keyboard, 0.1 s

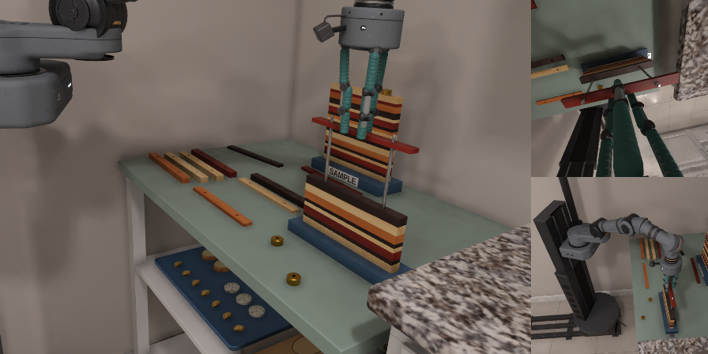R 174 190 810, 0 100 0, 90 0 -43, 32. Base. Camera 442, 2 34 94, 100 -5 0

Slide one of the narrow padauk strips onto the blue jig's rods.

> f5 x8
